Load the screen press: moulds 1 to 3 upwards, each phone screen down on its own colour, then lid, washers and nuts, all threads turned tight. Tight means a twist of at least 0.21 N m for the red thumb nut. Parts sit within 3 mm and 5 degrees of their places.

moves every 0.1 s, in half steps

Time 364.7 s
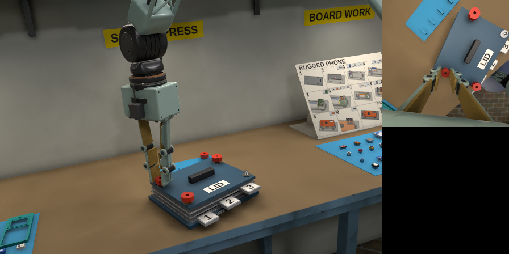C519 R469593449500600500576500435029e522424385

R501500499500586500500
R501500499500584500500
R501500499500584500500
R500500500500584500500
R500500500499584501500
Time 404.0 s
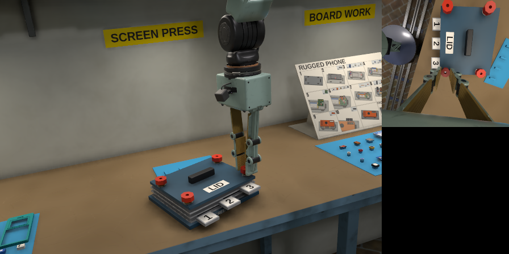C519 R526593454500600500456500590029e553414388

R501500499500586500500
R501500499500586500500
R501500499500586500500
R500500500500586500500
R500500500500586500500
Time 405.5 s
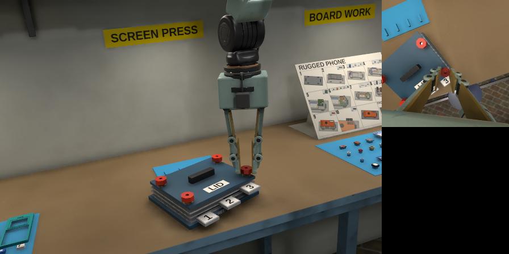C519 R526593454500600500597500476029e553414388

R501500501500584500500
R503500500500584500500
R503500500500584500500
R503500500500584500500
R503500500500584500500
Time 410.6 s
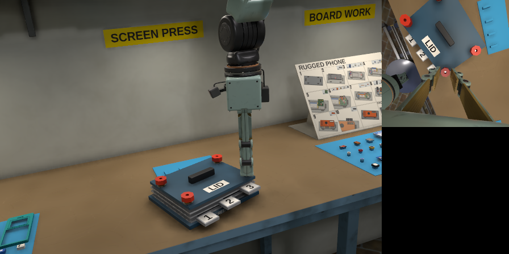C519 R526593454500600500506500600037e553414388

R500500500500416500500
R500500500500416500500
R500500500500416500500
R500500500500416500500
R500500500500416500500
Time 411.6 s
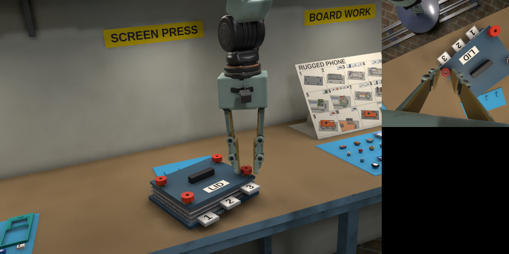C519 R526593454500600500402500520037e553414388

hold
R500500500500502500489
hold
hold
hold
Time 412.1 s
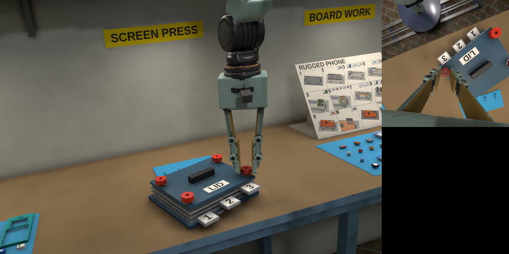C519 R526593454500600500402500519029e553414388

R501500499500500500500
hold
R501500499500504500500
R501500499500530500500
R501500499500562500500
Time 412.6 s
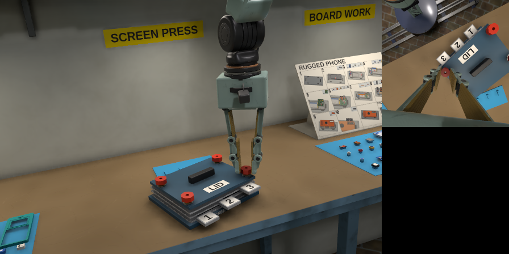C519 R526593454500600500405500532029e553414388

R501500499500580500500
R501500499500586500500
R501500499500586500500
R501500499500586500500
R501500499500586500500
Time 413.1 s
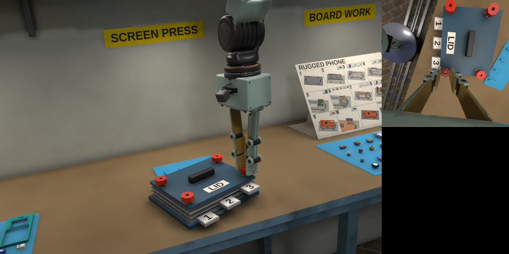C519 R526593454500600500452500588029e553414388

R501500499500586500500
R501500499500586500500
R501500499500584500500
R501500499500584500500
R501500501500584500500
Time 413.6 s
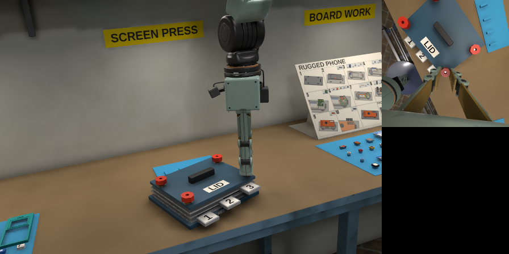C519 R526593454500600500525500597029e553414388

R501500501500586500500
R501500501500586500500
R500500500500586500500
R501500501500586500500
R501500501500586500500
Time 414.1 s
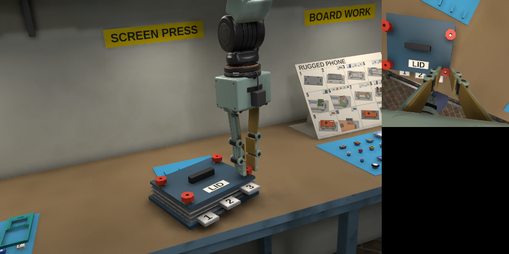C519 R526593454500600500585500553029e553415388

R501500501500584500500
R501500501500584500500
R501500501500584500500
R501500501500586500500
R501500501500586500500
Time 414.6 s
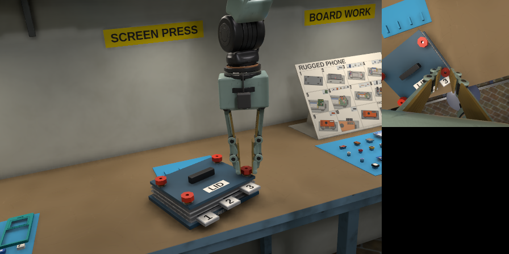C519 R526593454500600500598500480029e553415388

R503500500500584500500
R503500500500584500500
R503500500500584500500
R503500500500586500500
R503500500500584500500
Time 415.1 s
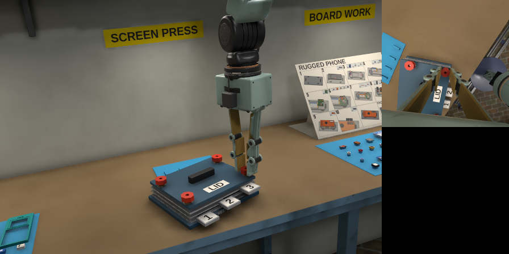C519 R526593454500600500558500418029e553415388

R503500500500584500500
R503500500500584500500
R503500500500586500500
R503500500500586500500
R503500500500584500500
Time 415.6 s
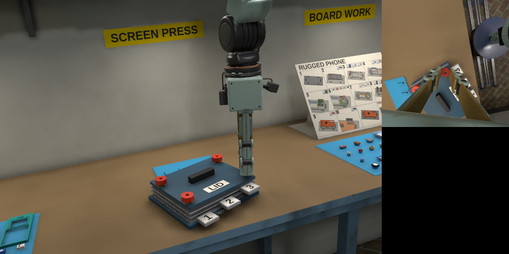C519 R526593454500600500486500401029e553414388

R503500500500584500500
R503500500499584499500
R503500500499586499500
R503500500500586500500
R503500500500568500500
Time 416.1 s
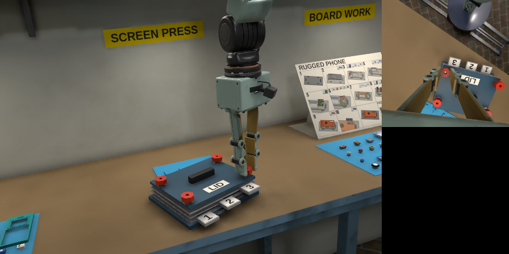C519 R526593454499600500422500437029e553415388

R503500500500534500500
hold
hold
R503500500500500500508
hold
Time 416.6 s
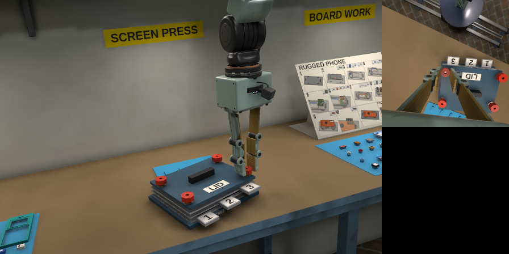C519 R526594454499600500417500444035e553414388

hold
hold
R500500500500494497500
R500500500501466499500
R499500499500436500500
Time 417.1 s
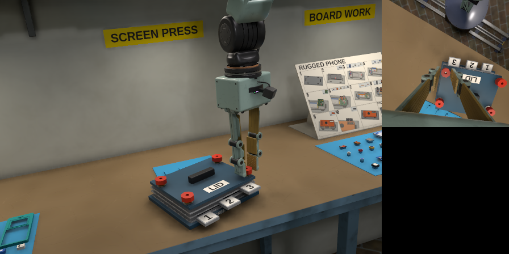C519 R526594454500600500427500432037e553414388

R500500500500420500500
R499500501500416500500
R500500500500416500500
R500500500500416500500
R500500500500416500500
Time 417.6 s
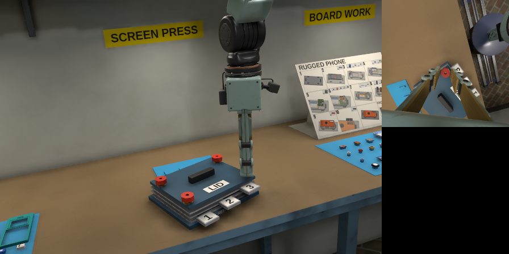C519 R526594454500600500493500400037e553414388

R500500500500416500500
R500500500500416500500
R500500500500416500500
R500500500500416500500
R500500500500416500500
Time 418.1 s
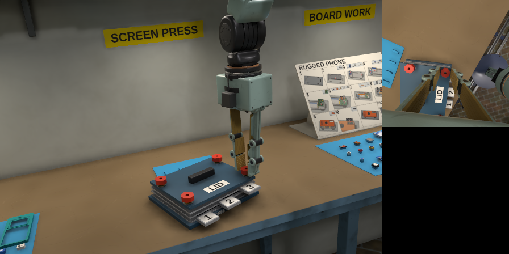C519 R526593454500600500564500423037e553414388

R500500500500416500500
R500500500500416500500
R500500500500418500500
R500500500500418500500
R500500500500416500500
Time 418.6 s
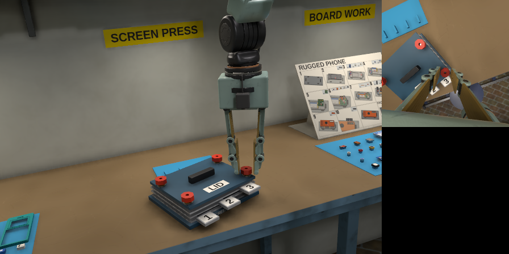C519 R526593454500600500599500487037e553415388

R500500500501416499500
R500500500501416499500
R500500500500416500500
R500500500500416500500
R500500500500416500500
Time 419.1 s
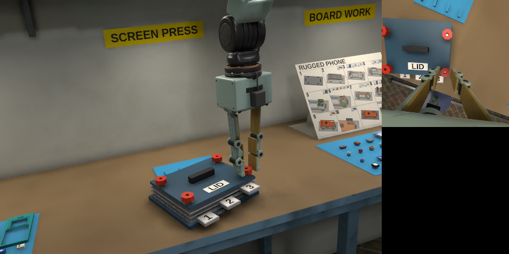C519 R526593454500600500581500559037e553414388

R500500500500416500500
R500500500500416500500
R500500500500416500500
R500500500500418500500
R500500500500418500500
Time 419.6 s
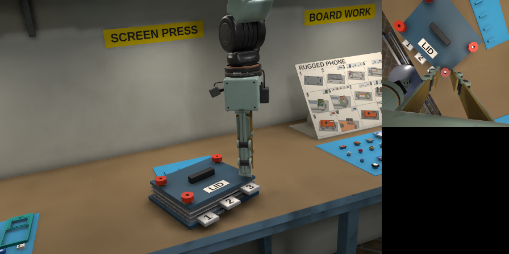C519 R526593454500600500519500598037e553414388

R500500500500416500500
R500500500500416500500
R500500500500416500500
R500500500500416500500
R500500500500416500500
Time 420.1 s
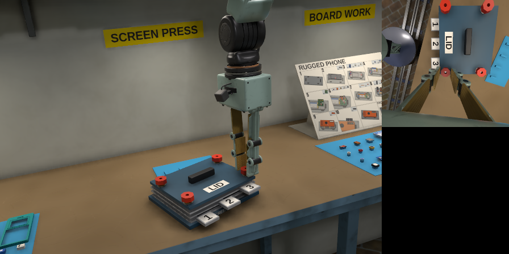C519 R526593454500600500446500584037e553415388

R500500500500416500500
R500500500500416500500
R500500500500416500500
R500500500500418500500
R500500500500438500500
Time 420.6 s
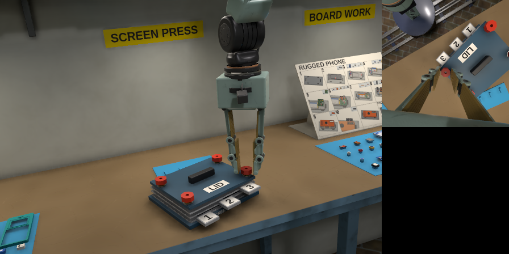C519 R526593454500600500403500525037e553415388

R500500500500470500500
hold
R500500500500500500463
hold
hold
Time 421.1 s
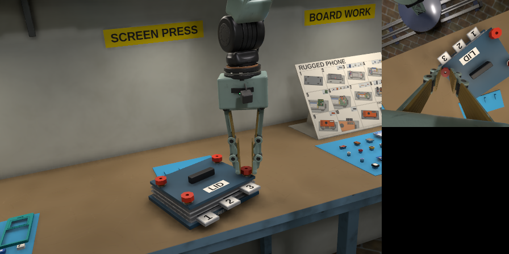C519 R526594454500600500402500518029e553415388

hold
hold
R501500499500522500500
R501500499500556500500
R501500499500580500500
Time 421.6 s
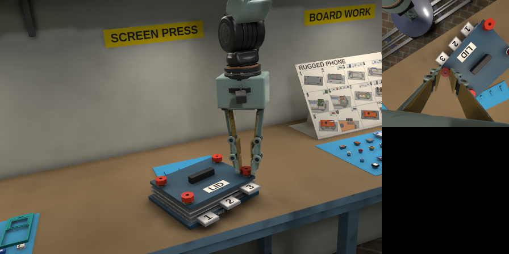C519 R526594454500600500409500542028e553415388

R501500499500588500500
R501500499500588500500
R501500499500588500500
R501500499500590500500
R501500499500590500500
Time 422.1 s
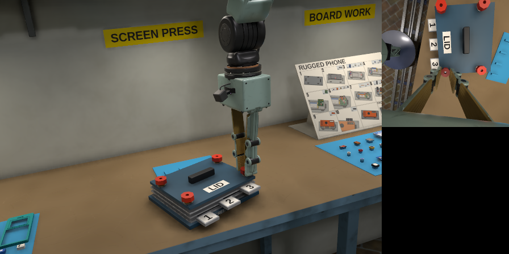C519 R526594454500600500465500594028e553415388

R501500499500588500500
R500500500500588500500
R500500500500588500500
R500500500500588500500
R500500500500586500500
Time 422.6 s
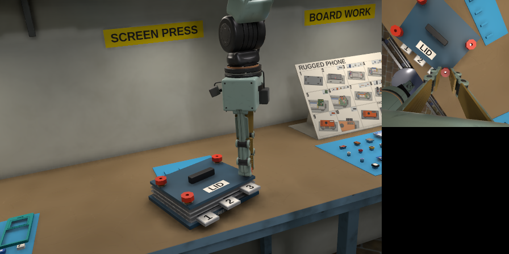C519 R526594454500600500542500591028e553415388

R500500500500586500500
R501500501500588500500
R501500501500588500500
R501500501500588500500
R501500501500588500500
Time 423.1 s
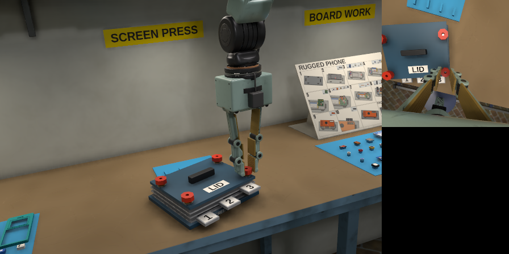C519 R526594454500600500594500535028e553415388

R501500501500586500500
R501500501500586500500
R501500501500588500500
R501500501500588500500
R501500501500588500500
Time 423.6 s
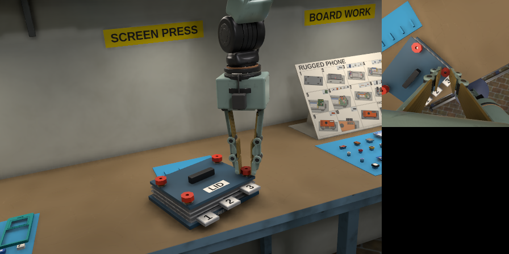C519 R526594454500600500591500459028e553415388

R501500501500588500500
R503500500500588500500
R503500500500586500500
R503500500500586500500
R503500500500588500500
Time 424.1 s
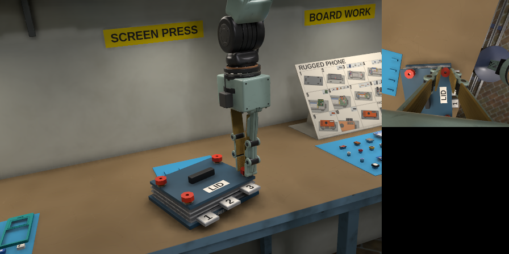C519 R526594454500600500537500407028e553415388

R503500500500588500500
R503500500500588500500
R503500500500588500500
R503500500500574500500
R500500500500544500500
